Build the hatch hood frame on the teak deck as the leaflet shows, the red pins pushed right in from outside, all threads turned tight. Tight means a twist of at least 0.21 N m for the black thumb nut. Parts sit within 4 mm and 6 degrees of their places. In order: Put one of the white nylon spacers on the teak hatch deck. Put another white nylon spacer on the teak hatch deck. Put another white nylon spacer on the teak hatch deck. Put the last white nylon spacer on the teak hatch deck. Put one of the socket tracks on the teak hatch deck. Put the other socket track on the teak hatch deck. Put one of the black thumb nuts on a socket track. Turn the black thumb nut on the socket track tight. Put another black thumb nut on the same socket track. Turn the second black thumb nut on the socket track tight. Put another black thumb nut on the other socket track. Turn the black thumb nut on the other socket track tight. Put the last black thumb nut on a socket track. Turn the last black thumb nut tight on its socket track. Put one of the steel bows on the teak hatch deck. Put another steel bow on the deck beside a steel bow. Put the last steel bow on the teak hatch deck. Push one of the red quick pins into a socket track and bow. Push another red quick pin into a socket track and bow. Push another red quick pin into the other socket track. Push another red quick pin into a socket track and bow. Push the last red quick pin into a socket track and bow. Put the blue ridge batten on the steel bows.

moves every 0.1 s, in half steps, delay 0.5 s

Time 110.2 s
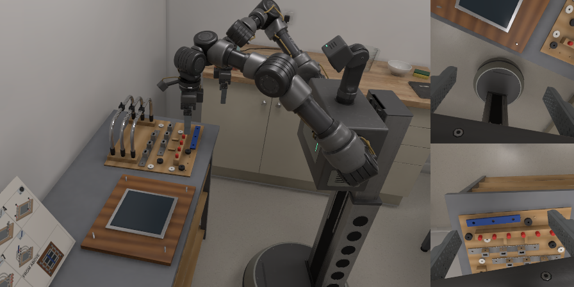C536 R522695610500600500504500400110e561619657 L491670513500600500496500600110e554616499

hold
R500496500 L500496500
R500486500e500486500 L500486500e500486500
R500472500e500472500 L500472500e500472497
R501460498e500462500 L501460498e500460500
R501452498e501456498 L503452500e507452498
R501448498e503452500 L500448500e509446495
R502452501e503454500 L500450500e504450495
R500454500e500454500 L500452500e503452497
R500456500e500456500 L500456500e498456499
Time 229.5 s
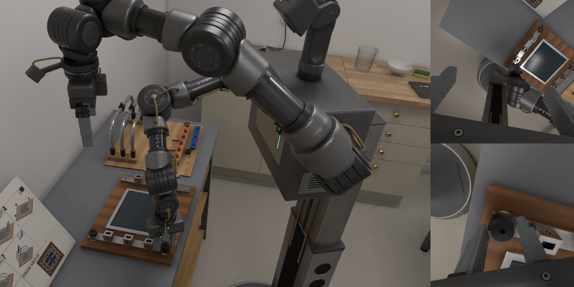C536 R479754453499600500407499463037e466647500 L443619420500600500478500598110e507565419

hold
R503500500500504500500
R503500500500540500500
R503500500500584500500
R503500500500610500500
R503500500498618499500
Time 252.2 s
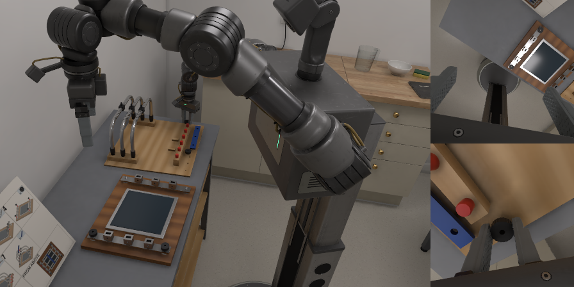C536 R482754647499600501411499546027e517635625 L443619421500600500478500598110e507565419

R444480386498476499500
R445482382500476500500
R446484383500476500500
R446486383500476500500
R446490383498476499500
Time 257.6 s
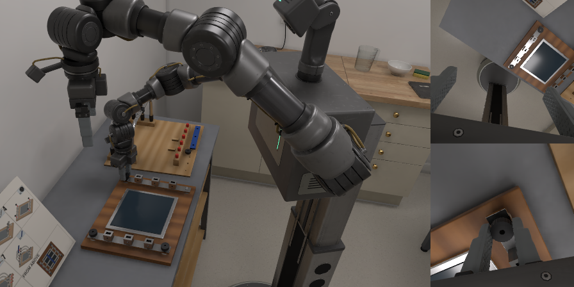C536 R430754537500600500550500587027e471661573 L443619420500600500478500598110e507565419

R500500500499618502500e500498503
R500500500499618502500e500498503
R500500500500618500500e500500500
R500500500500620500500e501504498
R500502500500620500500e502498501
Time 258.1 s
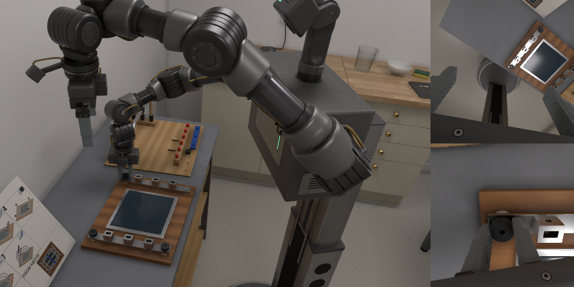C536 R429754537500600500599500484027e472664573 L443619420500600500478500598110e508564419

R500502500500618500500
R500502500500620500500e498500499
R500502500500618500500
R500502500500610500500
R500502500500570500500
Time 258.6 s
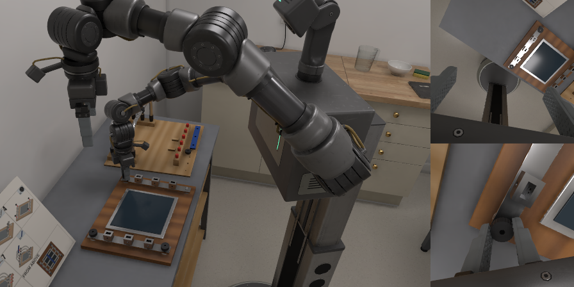C536 R429755537500600500531500405027e472664573 L443619420500600500478500598110e508564419

hold
R500500500500504500500
hold
hold
R500502500500500500511
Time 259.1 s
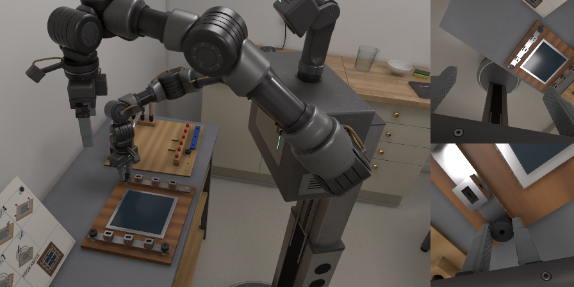C536 R429755537500600500442500418027e473665573 L443619420500600500478500598110e508564419

hold
hold
hold
R501498498500492500500
R501498498500452500500
R500498500500410500500e492480504
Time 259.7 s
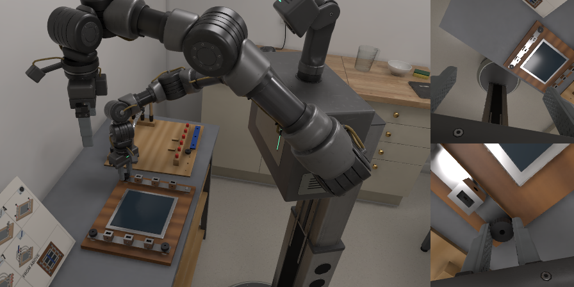C536 R429755537500600500438500421029e473666573 L443619420500600500478500598110e508564419

R500500500500390500500
R500498500500386500500
R500500500500384500500
R500498500500384500500
R500500500500384500500e490476500
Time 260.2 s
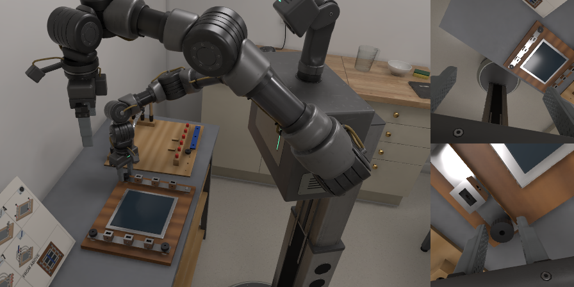C536 R429755537500600500459500409038e472664573 L443619420500600500478500598110e508564419

R500498500500384500500
R500498500500384500500
R501500498500382500500
R501500498500386500500
R500500500500384500500e489474494
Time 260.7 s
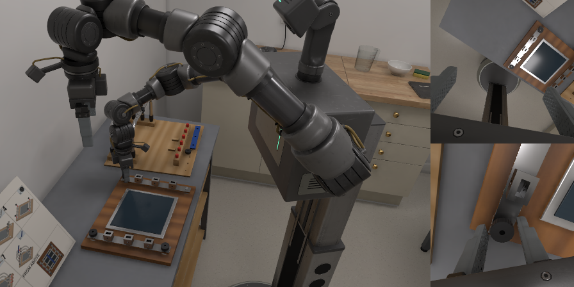C536 R429755537500600500550500413038e471661573 L443619420500600500478500598110e508564419

R500500500500386500500
R500498500500384500500
R502498501500384500500
R502500501500386500500
R501500498500386500500e489474488
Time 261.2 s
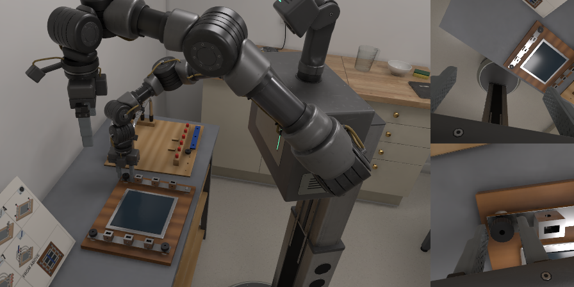C536 R429755537500600500599500514038e468653572 L443619420500600500478500598110e508564419

R501500498500384500500
R498498499500384500500
R500500500500386500500
R500498500500386500500
R502500501500392500500e497488495
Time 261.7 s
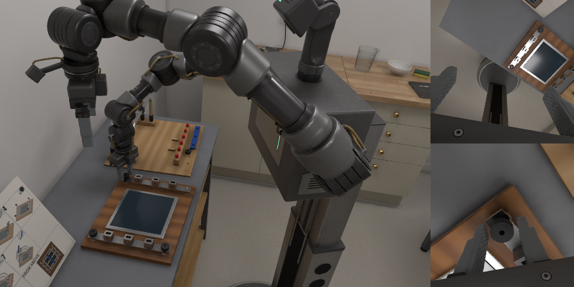C536 R429755537500600500545500589038e466649571 L443619420500600500478500598110e508564419

R500498500500432500500
R502500501500476500500
R500500500
hold
R500500500500500500463
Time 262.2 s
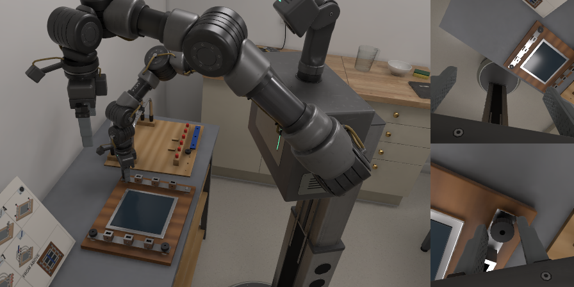C536 R429755537500600500435500576038e462642567 L443619420500600500478500598110e508564419

hold
hold
hold
R500500500500508500500
R500500500500548500500
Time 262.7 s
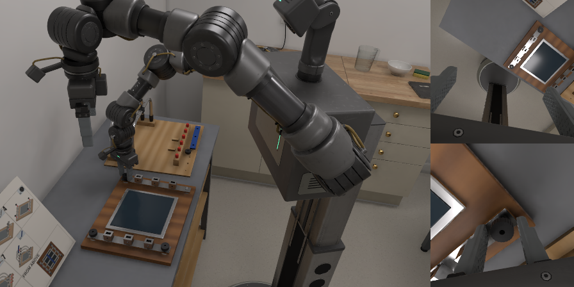C536 R429755537500600500421500562038e462642567 L443619420500600500478500598110e508564419

R500500500500590500500
R500500500500610500500
R500500500500614500500
R500500500499614502500
R500500500499614502500
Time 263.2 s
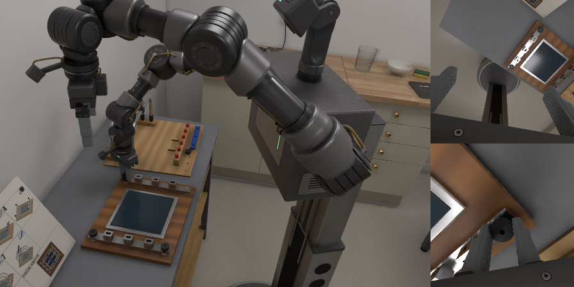C536 R430755537500600500431500572027e463643567 L443619420500600500478500598110e508564419

R500500500500612500500e509520508
R500500500500616500500
R500500500499614502500
R500500500499614502500
R500500500499614502500e508516506
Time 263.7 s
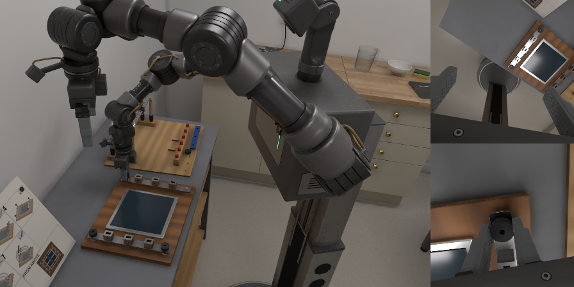C536 R430755537500600500526500596027e466650571 L443619420500600500478500598110e508564419

R500500500499614502500
R500500500499612502500
R500500500499614502500
R500500500500614500500
R500500500500614500500
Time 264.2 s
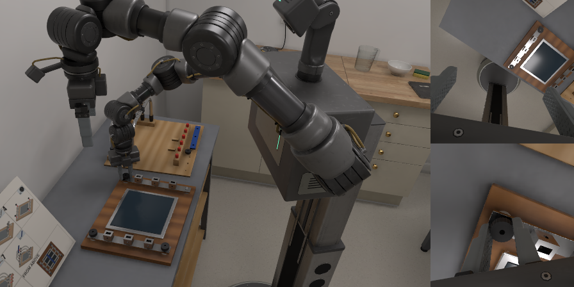C536 R429755537500600500594500534027e468654573 L443619420500600500478500598110e508564419

R500500500500614500500
R500500500500612500500e507514501
R502500501500614500500
R502500501500614500500
R502500501500614500500
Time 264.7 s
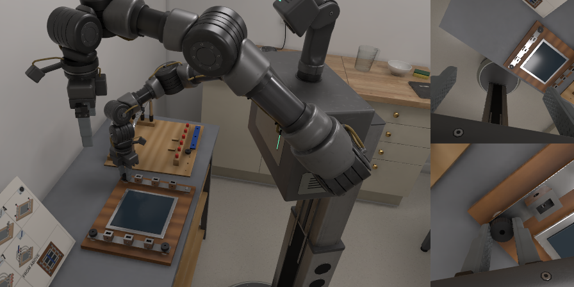C536 R429755537500600500576500435027e470660573 L443619420500600500478500598110e508564419

R500500500500606500500
R500500500500568500500
hold
hold
hold
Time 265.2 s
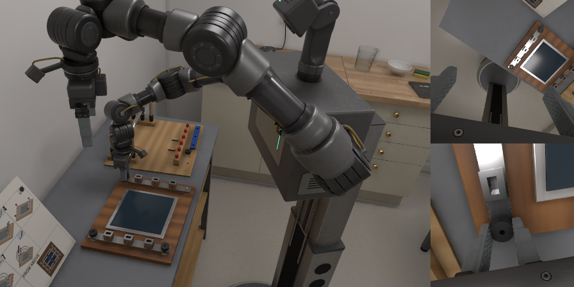C536 R429755537500600500480500402027e473665573 L443619420500600500478500598110e508564419

R500500500502500501511
hold
R500500500500500500500
hold
R501500498
hold
